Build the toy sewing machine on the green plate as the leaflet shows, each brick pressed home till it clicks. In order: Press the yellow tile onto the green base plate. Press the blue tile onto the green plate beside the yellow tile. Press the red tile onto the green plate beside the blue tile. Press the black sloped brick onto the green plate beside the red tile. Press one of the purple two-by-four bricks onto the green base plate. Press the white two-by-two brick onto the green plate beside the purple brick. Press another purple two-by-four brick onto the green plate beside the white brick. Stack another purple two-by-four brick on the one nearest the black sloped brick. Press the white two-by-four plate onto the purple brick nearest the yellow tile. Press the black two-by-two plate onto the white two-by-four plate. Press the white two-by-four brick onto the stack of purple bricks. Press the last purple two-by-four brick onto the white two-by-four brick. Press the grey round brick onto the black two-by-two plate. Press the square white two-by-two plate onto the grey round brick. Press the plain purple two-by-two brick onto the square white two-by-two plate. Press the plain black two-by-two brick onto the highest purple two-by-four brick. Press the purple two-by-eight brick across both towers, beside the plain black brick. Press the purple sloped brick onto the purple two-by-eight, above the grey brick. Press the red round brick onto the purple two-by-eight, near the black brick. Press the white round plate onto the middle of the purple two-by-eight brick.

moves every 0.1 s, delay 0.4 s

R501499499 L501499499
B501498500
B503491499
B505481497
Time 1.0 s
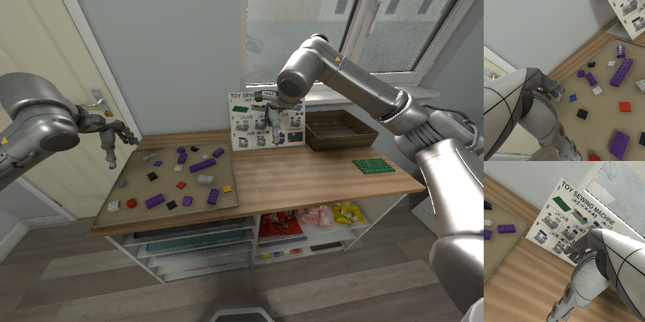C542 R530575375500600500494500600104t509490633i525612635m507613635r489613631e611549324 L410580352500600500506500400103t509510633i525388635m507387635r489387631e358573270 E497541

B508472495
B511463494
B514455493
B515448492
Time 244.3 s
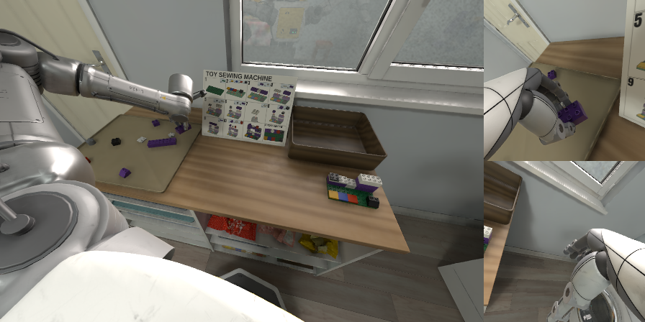C549 R653572276500600500563500578104t509490633i525612635m507613635r489613631e632502171 L440609401499600501572501431025t515470634i526428635m507428635r489453560e391525332 E524548

L553501481499510499500t503467487
L553501481499510499500t503467487
L552501481500510500500t503467487
L552501480500511500500t503467487e538502518
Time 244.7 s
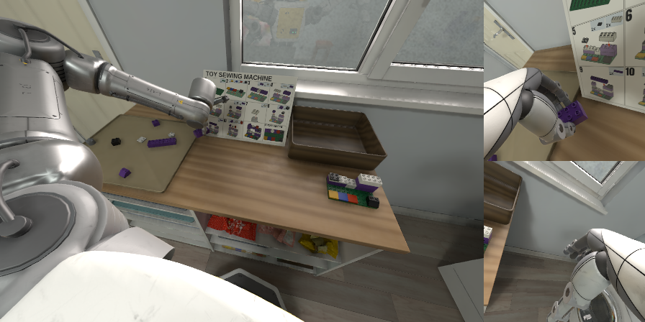C549 R653571276500600500563500578104t509490633i525612635m507613635r489613631e632502171 L462609393499600501562501421025t515470634i526428635m507428635r489453560e400525339 E524548

L552500480500511499500t503467487e540500516
L552499480500510499500t503467487e541501515
L552499480500510500500t503467487e543503514
L552499480499510500500t503467487e544504512
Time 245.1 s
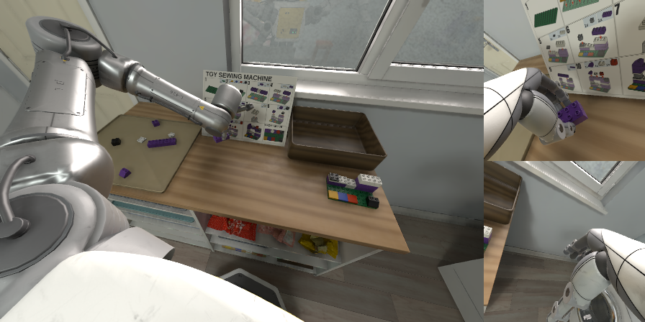C549 R653572276500600500563500578104t509490633i525612635m507613635r489613631e632502171 L485610385499600501549501413025t515470634i526428635m507428635r489453560e414526347 E524548

L551499480499510499500t503467487e543503509
L551497480500510499500t503467487e545501506
L551497479500510499500t503467487m499516494e545501504
L552497480500510499500t503467487e546502502
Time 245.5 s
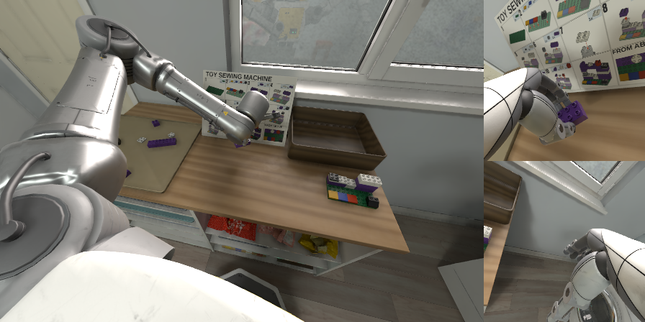C549 R653572276500600500563500578104t509490633i525612635m507613635r489613631e632502171 L507610377499600501536501407025t515470634i526428635m507428635r489453560e431526353 E524548

L552496480500511499500t503467487e545503500
L551496479500511500500t503467487e544504498
L550496479500510500500t503467487e545503495
L551496479500510499500t503467487e544502493
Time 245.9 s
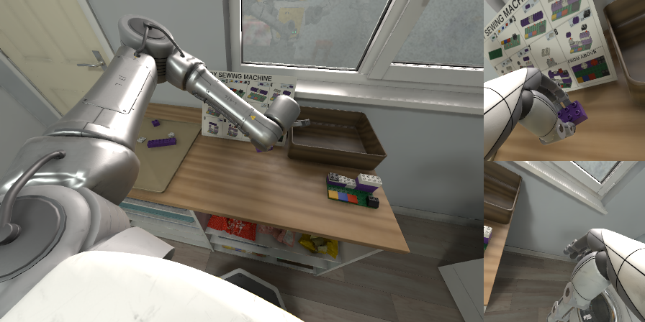C549 R652572276500600500563500578104t509490633i525612635m507613635r489613631e631502171 L529609368500600500522500402025t515470634i526428635m507428635r489453560e450527356 E524548

L551495479500510499500t503467487e543502491
L551495479500510499500t503467487e543504489
L551495480500510499500t503467487e541503487
L551495480500510499500t503467487e540503485
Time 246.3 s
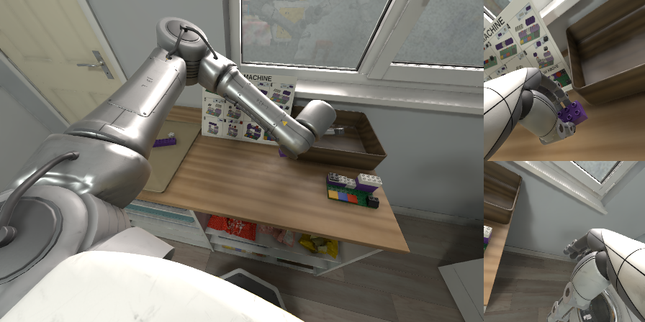C549 R652572276500600500563500578104t509490633i525612635m507613635r489613631e631502171 L551608360499600500507500400025t515470634i526428635m507428635r489453560e469527355 E524548

L551494479501511499500t503467487e540504483
L551494479501511499500t503467487e539504481
L550495479500510499500t503467487e539506479
L550495480500508498500t503467487e539508477
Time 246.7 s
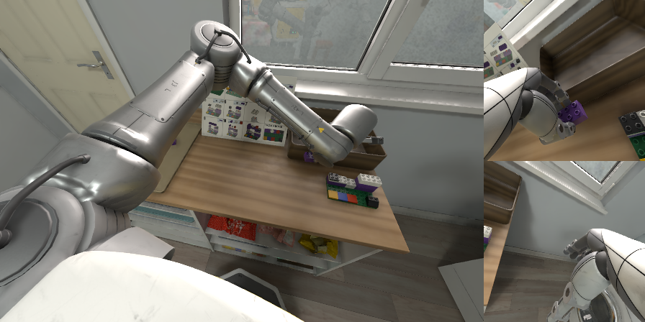C549 R652572276500600500563500578104t509490633i525612635m507613635r489613631e631502171 L573606351499600500492500400025t515470634i526428635m507428635r489453560e487528351 E524548

L549495481500507498500t503467487e538509475
L544497482t503467487e536508473
L538501484t503467487
L530505488t503467487
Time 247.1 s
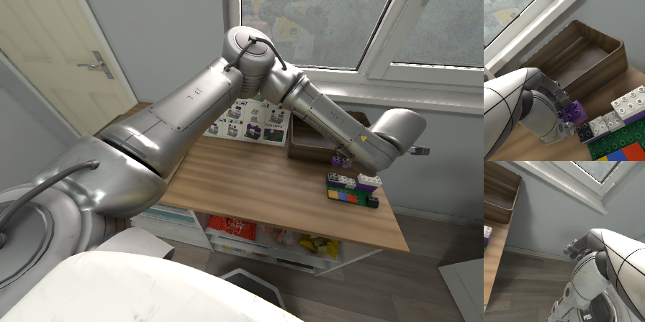C549 R652572276500600500563500578104t509490633i525612635m507613635r489613631e631502171 L595605342499600500478500403025t515470634i526428635m507428635r489453560e504529343 E524548

L521509492t503467487
L511509496501500499500t503467487
L504508498t503467487
L500505499t503467487
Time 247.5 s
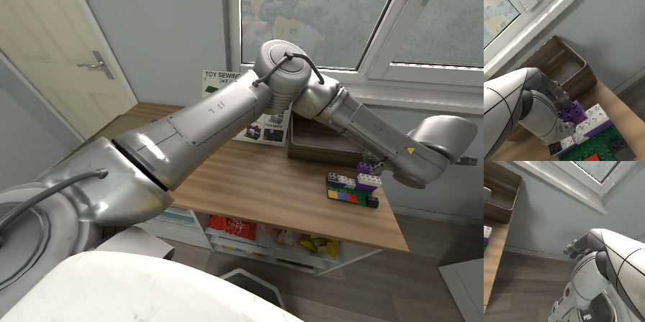C549 R652572276500600500563500578104t509490633i525612635m507613635r489613631e631502171 L614605335499600500473499404025t515470634i526428635m507428635r489453560e519532332 E524548

Lt503467487
Lt503467487
Lt503467487
Lt503467487
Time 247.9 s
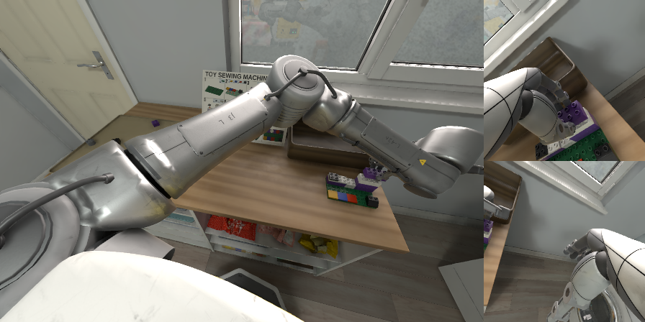C549 R652572276500600500563500578104t509490633i525612635m507613635r489613631e631502171 L619609333500600500473500404025t515470634i526428635m507428635r489453560e525537326 E524548

Lt503467487
Lt503467487
Lt502467487
L498499500t502467487
L497498500t502467487
Lt502467487
Lt502467487
Lt502467487
Lt502467487
L498500500t502467487
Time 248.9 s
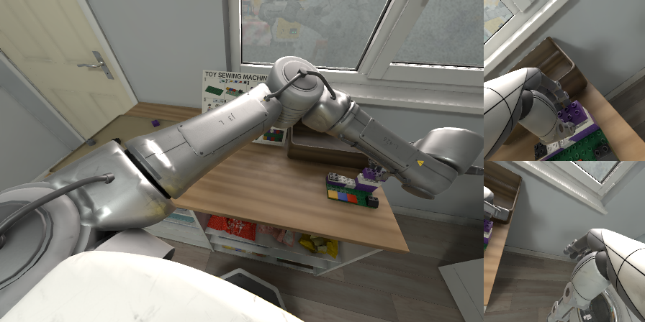C549 R652572276500600500563500578104t509490633i525612635m507613635r489613631e631502171 L618609334500600500473500404025t515470634i526428635m507428635r489453560e525537327 E524548

L499503500500499500500t502467487
L499504499t502467487
L499504499500499500500t502467487
L498504499t502467487
L498505499t502467487
L499505499t502467487
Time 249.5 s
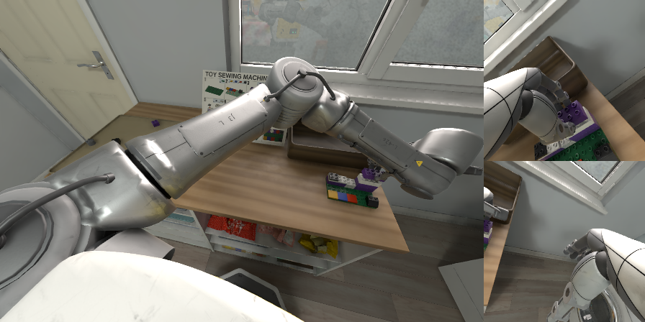C549 R652572276500600500563500578104t509490633i525612635m507613635r489613631e631502171 L618610334500600500474500404025t515470634i526428635m507428635r489453560e525538327 E524548

L499508499t502467487
L499511499t502467487i497517495
L499514500t502467487
L499515499t503467487
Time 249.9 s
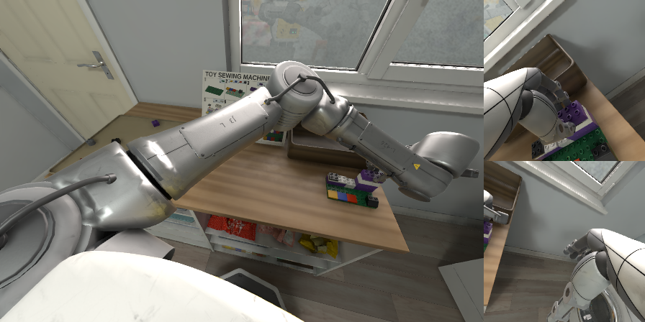C549 R652572276500600500563500578104t509490633i525612635m507613635r489613631e631502171 L618612334500600501474501403025t515470634i526428635m507428635r489453560e525539326 E524548

L499519499t504467487e504509496
L499520499t503467487
Lt503467487
Lt503467488
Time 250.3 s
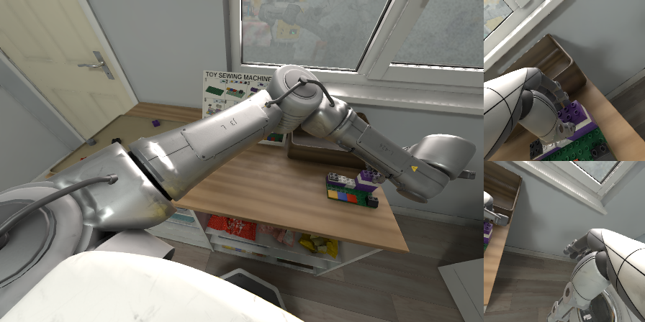C548 R652572276500600500563500578104t509490633i525612635m507613635r489613631e632502172 L619613334501600501474501403025t515470634i526429635m506428634r489453560e526541327 E524548

L498519499t503467488
Lt504467488
L498514499t504467488
L498504499t504467488
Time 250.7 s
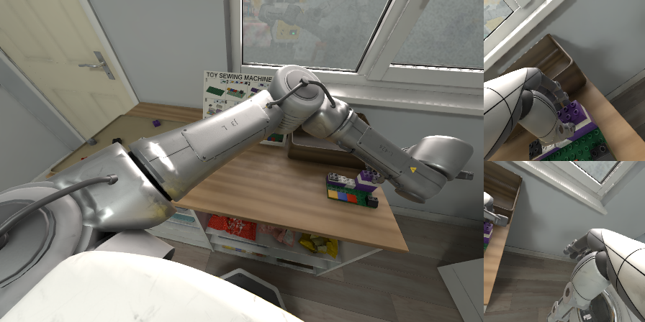C548 R653572277500600500563500578104t509490633i525612635m507613635r489613631e633502173 L620613335501600501474502403025t515470633i526429635m506429634r489453560e527541327 E524548

L498500499t501483496i499508498m500508498
L498500499t500500499i500501500m500501500
L498500498t500500499i500499500m500500499
L498499498t500500499m500499500
Lt500499500i500499500
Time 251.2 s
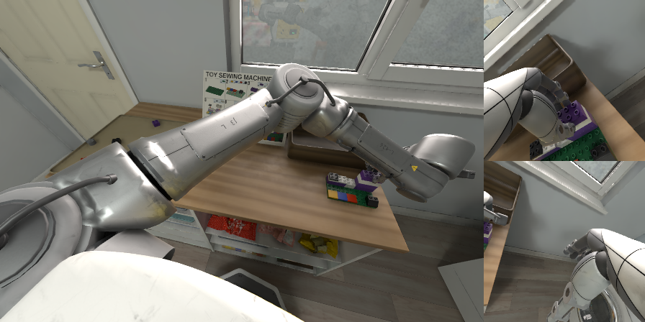C549 R653572277500600500563500578104t509490633i525612635m507613635r489613631e632502172 L619613334500600501474501403025t515471633i526429635m506429634r489453560e526540326 E524548

Lt500500501i500499500m500499500
Lt499504500i500495500m500495500
Lt499505500i500494500m500492500r500502505
Lm500494500
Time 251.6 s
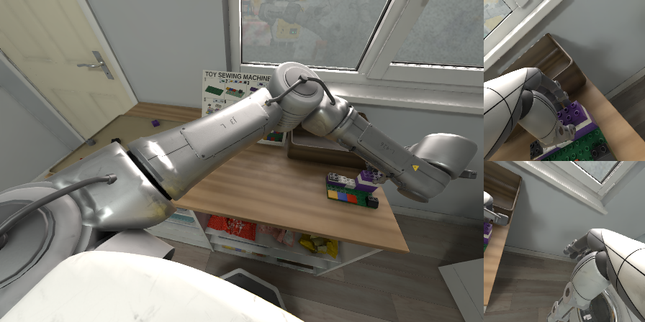C549 R652572276500600500563500578104t509490633i525612635m507613635r489613631e631502171 L618613334500600500474500403030t515473633i526427635m507427634r489453560e525540326 E524548

Lt500502501m500498501r500501506
Lr500501506e501510500
Lr500501505e498524504
Li500499500r500501504e496536504
Le496540502
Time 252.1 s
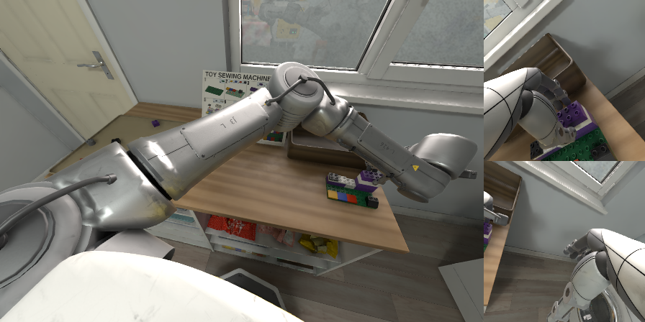C549 R652572276500600500563500578104t509490633i525612635m507613635r489613631e631502171 L618613334500600500474500403040t514478633i526422635m507420634r489455564e525540326 E524548

Le499539498
Le500532496
hold
hold
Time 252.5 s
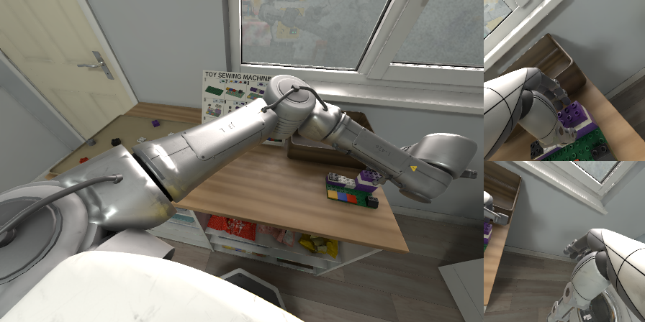C549 R652572276500600500563500578104t509490633i525612635m507613635r489613631e631502171 L618612334500600500474500403041t514479634i526421635m507421635r489456570e524547328 E524548

hold
L498498499
L498491500501500499500e500490501
L496483501e498480504
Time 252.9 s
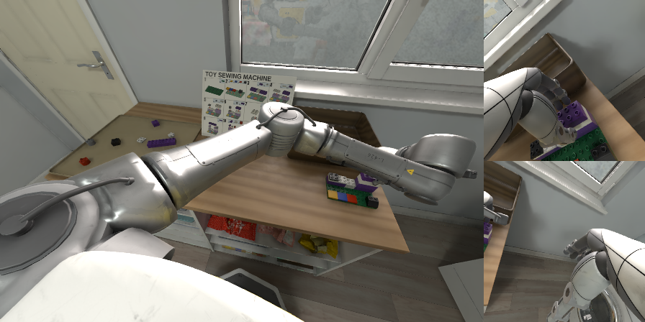C549 R652572276500600500563500578104t509490633i525612635m507613635r489613631e631502171 L618612334500600500474500403042t514479634i526420635m507421635r489456571e523559328 E524548

L484478505501500499500e488479514
L470479509e478485523
L456486514
L448493516499499500500
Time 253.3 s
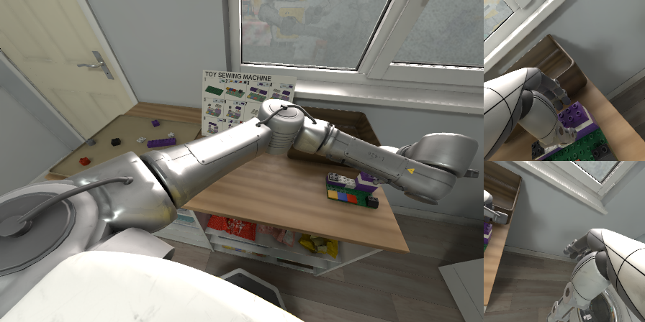C549 R652572276500600500563500578104t509490633i525612635m507613635r489613631e631502171 L618610334501600501474501403042t514479634i526420635m507421635r489456571e523558328 E524548

L445498517
L444499517499499501500e453501528
L444500517500498501500e455498524
L444500517
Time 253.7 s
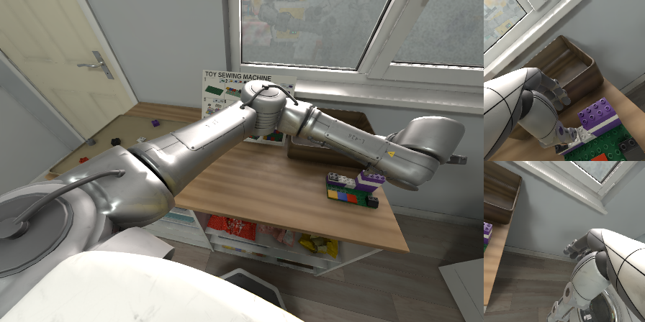C549 R652571276500600500563500578104t509490633i525612635m507613635r489613631e631502171 L605603338502600502474502403042t514479634i526420635m507421635r489456571e513551338 E524548

L444500517499499501500
L444500518499499501500
L444500518e447498513
L444500517500499501500
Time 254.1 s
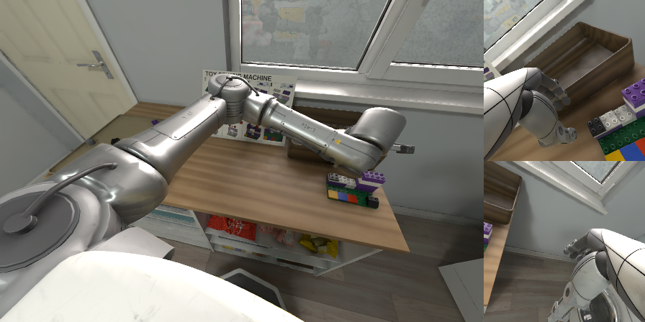C549 R652571276500600500563500578104t509490633i525612635m507613635r489613631e631502171 L583603345502600502476503403042t514479634i526420635m507421635r489456571e493552350 E524548

L444500516
L444500516499498501500
L444501516e445496500
Re503500502 L444501516e443494496
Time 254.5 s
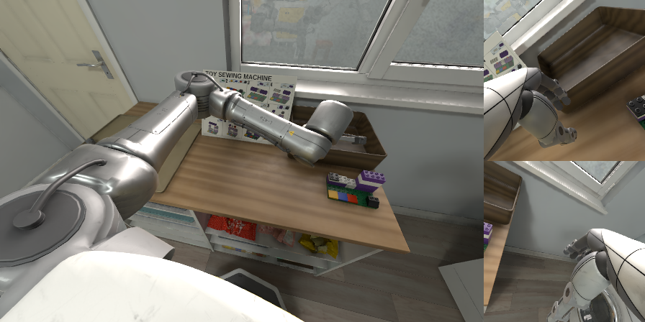C549 R652571276500600500563500578104t509490633i525612635m507613635r489613631e631501171 L560603353502600502477502403042t514478634i526420635m507421635r489456571e471552357 E524548

L444500516500499501500e443495492
L444500516e443499488
L445501515500499501500e443501484
L445500515e444495481
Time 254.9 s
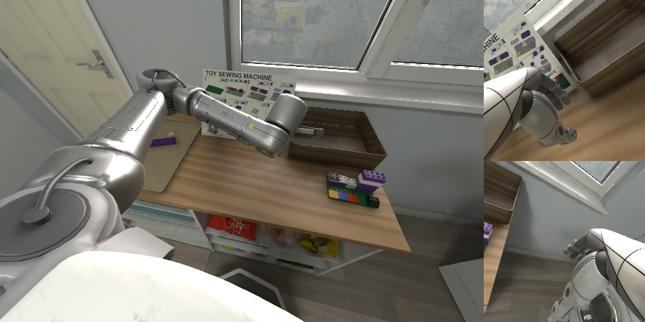C549 R652571276500600500563500578104t509490633i525612635m507613635r489613631e631501171 L537603359502600501479501402042t514478634i526420635m507421635r489456571e447550358 E524548

L444500515500499500500e443490475
L444500515500498500500e447488472
L444501514e450485469
L445500513
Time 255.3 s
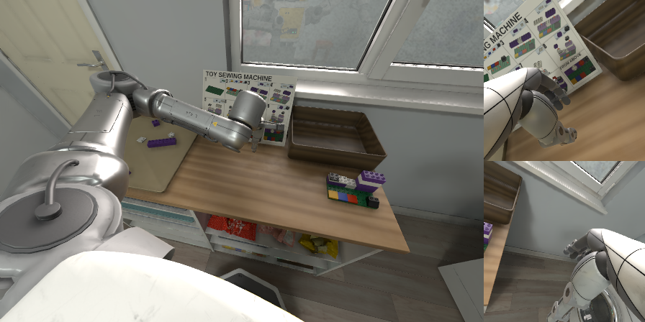C549 R653571276500600500563500578104t509490633i525612635m507613635r489613631e632501171 L514604366501600501480501402042t514478634i526420635m507421635r489456571e423550353 E524548

L445501512500499500500
L444501511
L444500511500499500500
L444500510500498500500
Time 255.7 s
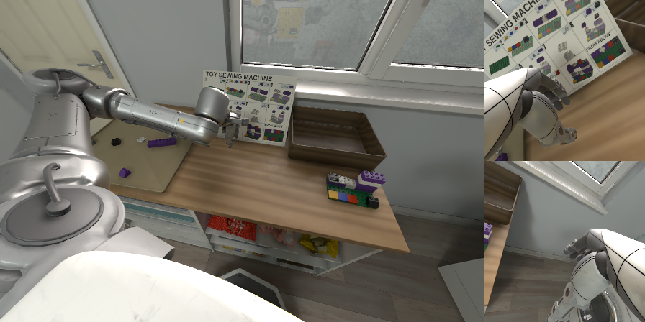C549 R653572276500600500563500578104t509490633i525612635m507613635r489613631e632502171 L491605373501600501482501402042t514478634i526420635m507421635r489456571e399545342 E524548

L444501510
L444501509
L443500508500499500500
L443500507
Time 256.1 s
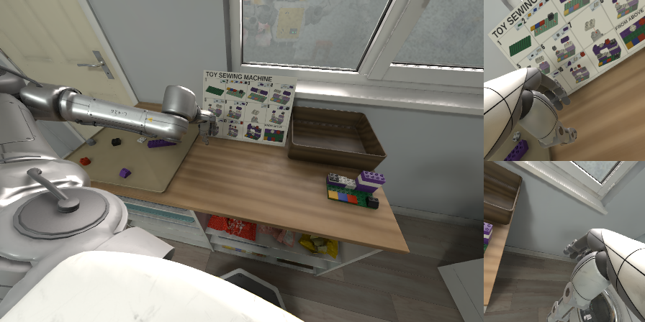C549 R653572276500600500563500578104t509490633i525612635m507613635r489613631e632502171 L468605378501600501483501401042t514478634i526420635m507421635r489456571e382537325 E524548

L443501507500499501500
L444501507500499501500
L444501507500498500500
L444501506e496488478
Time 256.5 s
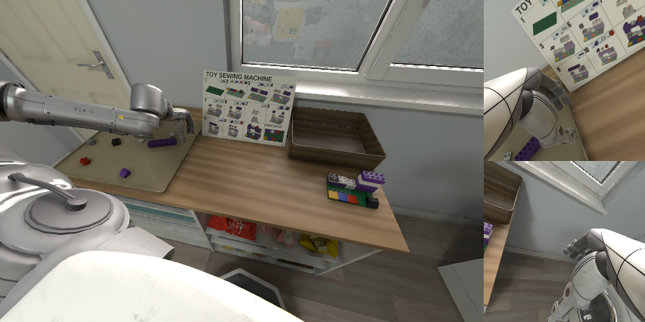C549 R653572276500600500563500578104t509490633i525612635m507613635r489613631e632502171 L445606382501600501484501401042t514478634i526420635m507421635r489456571e372526308 E524548

L444500505
L444500505500499500500
L443501505
L444501505500499501500
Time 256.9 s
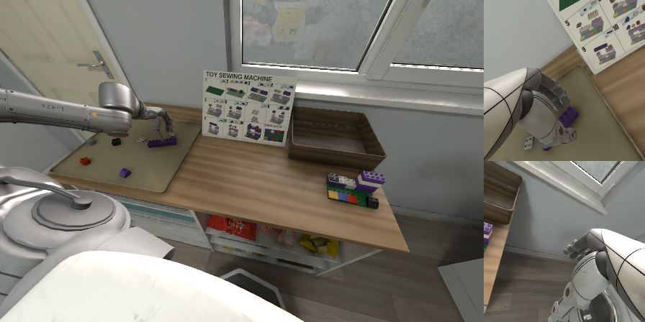C549 R653572276500600500563500578104t509490633i525612635m507613635r489613631e632502171 L421607385501600500486500401042t514478634i526420635m507421635r489456571e370518296 E524548

L444500504500498501500
L444500504
L443500504
L443500504500499501500
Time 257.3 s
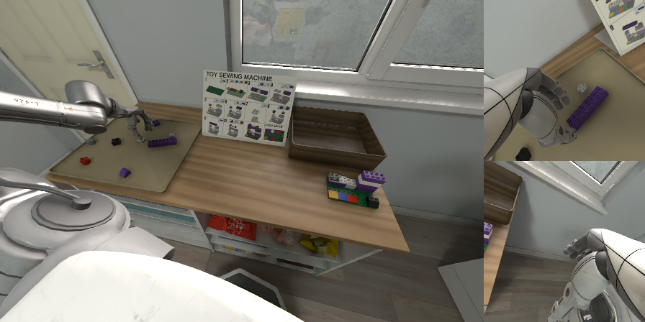C549 R653571276500600500563500578104t509490633i525612635m507613635r489613631e632502172 L397607387501600500487500401042t514478634i526420635m507421635r489456571e369513290 E524548

L444500505
L444501504500499501500
L444501504500499501500
L444501504
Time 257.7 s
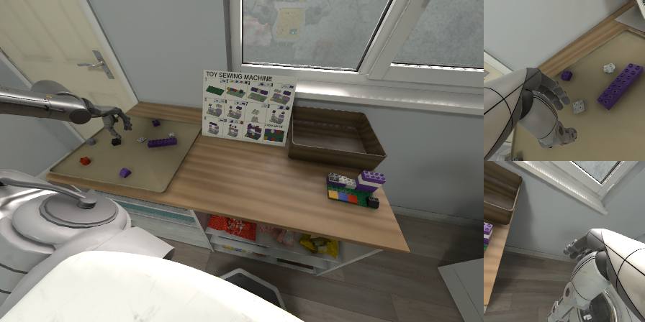C549 R653572276500600500563500578104t509490633i525612635m507613635r489613631e632502171 L373608390501600500489500401042t514478634i526420635m507421635r489456571e370511289 E524548

L444500504499499500500
L446500503
L451501503
L456501503
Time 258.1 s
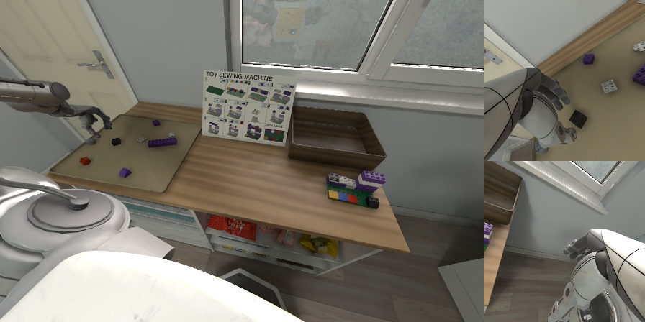C549 R653571276500600500563500578104t509490633i525612635m507613635r489613631e633502171 L350608392501600500490500400042t514478634i526420635m507421635r489456571e369516293 E524548

L465501503501500502500
L472503502
L481505500
L489506499
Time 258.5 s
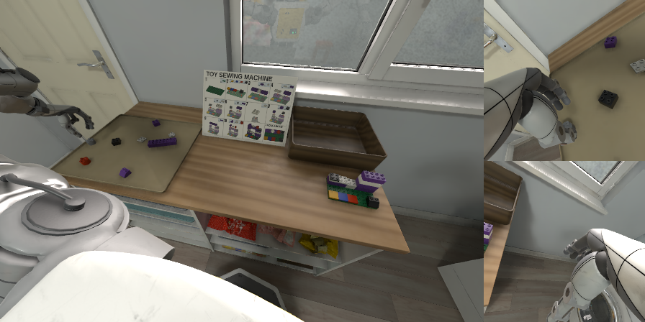C549 R653571276500600500563500578104t509490633i525612635m507613635r489613631e633502171 L328609394502600499491499400042t514478634i526420635m507421635r489456571e371525303 E524548

L495503498500499500500
hold
hold
hold
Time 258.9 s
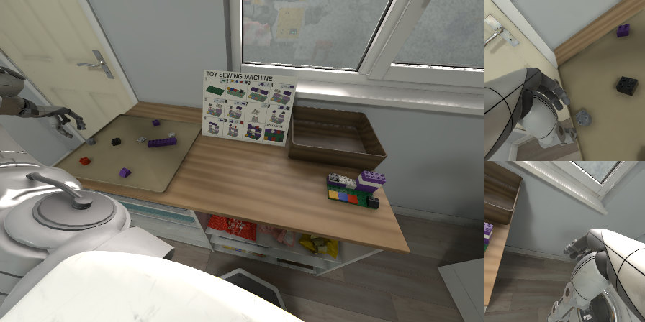C549 R653571276500600500563500578104t509490633i525612635m507613635r489613631e633502171 L318612394500600500491500400042t514478634i526420635m507421635r489456571e374537314 E524548

hold
L501498499
L502498499
hold
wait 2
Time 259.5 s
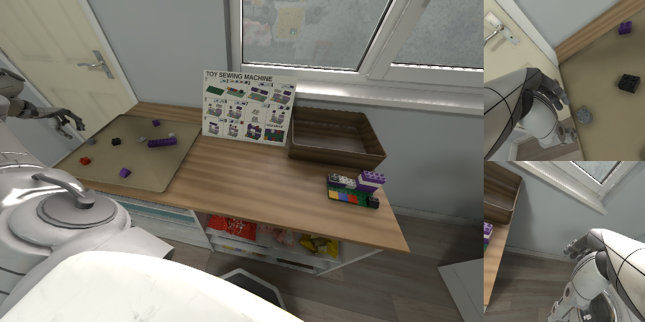C549 R653571276500600500563500578104t509490633i525612635m507613635r489613631e633502171 L317612394501600500491500400042t514478634i526420635m507421635r489456571e374540315 E524548

L504503501
L507509503
L509516505e499507499
L510522506500500501500e498510499
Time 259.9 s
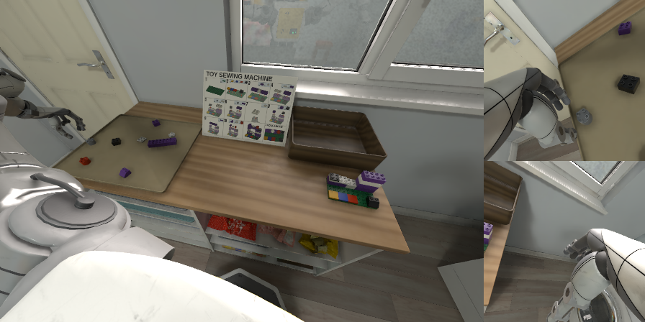C549 R653571276500600500563500578104t509490633i525612635m507613635r489613631e633502171 L318612395500600500491500400042t514478634i526420635m507421635r489456571e374539314 E524548

L508523504e498512500
L505521502t500498500i500501500m500502500e499514501
L502515500t501495500i500504500m500505500
L500510499t501495500
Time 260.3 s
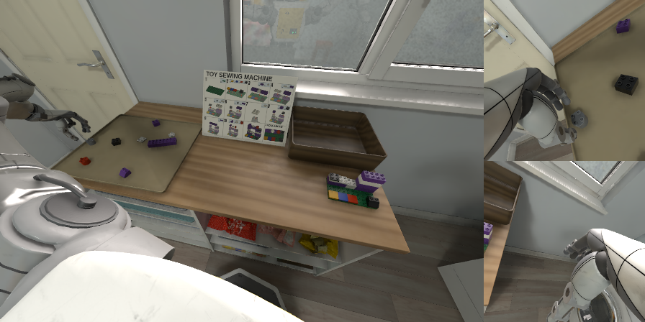C549 R653571276500600500563500578104t509490633i525612635m507613635r489613631e633502171 L320618396500600500491500400042t514478634i526420635m507421635r489456571e374540314 E524548

L500504499t501495500i500504500m500505500
Lt501496500i500504500m500505500
Lt501496500i500504500m500505500
Lt500501500i500504500m500501500e499501497
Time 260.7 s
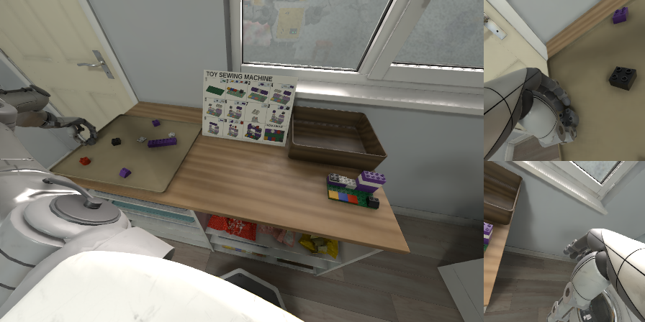C549 R653571276500600500563500578104t509490633i525612635m507613635r489613631e633502171 L322626398500600500491500400036t514475634i526423635m507424635r489456571e373545314 E524548

Lt500501500i500504501
Li500504501
Li500505500
Li500507500
